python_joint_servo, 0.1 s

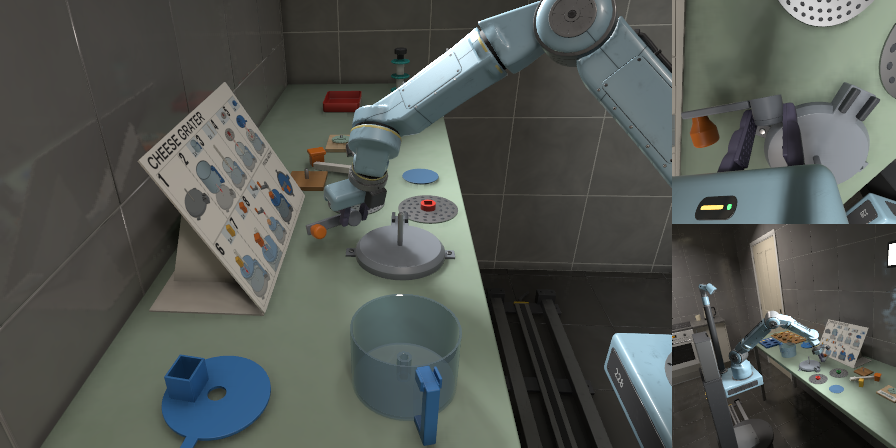R joints 49 46 32 91 -65 50 -128, 584 -330 53, 17 -29 -94, -83 -56 3, 30. Torso joints 486. Base. Camera 526 567 536, 10 -87 -49, -99 -10 -4
arm.servo_j([0.858, 0.800, 0.562, 1.583, -1.141, 0.866, -2.235])
arm.gripper.move(0.030)
torso.move(0.486)
base.move(0.000, 0.000, 0.000)

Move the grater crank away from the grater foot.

arm.servo_j([0.852, 0.846, 0.678, 1.501, -0.981, 1.158, -2.387])
arm.gripper.move(0.021)
